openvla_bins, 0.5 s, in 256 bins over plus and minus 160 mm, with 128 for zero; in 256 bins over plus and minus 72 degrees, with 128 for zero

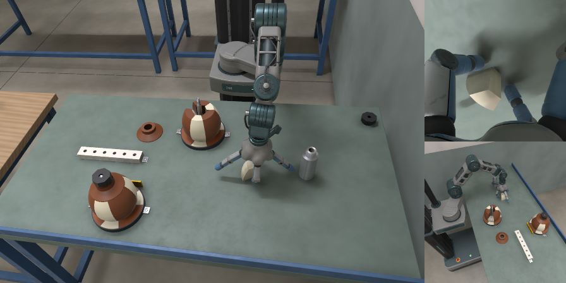R 144 100 1121, 2 66 75, -3 75 -66, 50, tips 0 -34 157, 124 0 138, 0 34 158, -124 0 138. Base. Camera 1785, -9 -66 -74

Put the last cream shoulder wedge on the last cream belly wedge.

112 114 113 128 136 118 79 128 128 128 128 128 128 128 128 128 128 128 128 128 128 128
